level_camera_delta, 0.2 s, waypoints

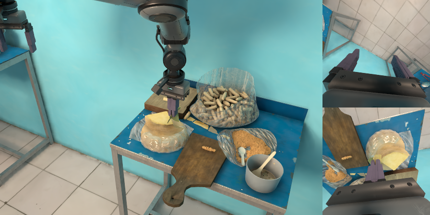R 41 596 834, 0 100 0, -88 0 47, 2. L -492 410 953, 0 100 0, -100 0 8, 94. Base. Camera 1470, 0 57 82, 100 0 0

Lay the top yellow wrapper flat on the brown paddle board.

R528509457500500500498 L500500500500500500500 B500500500
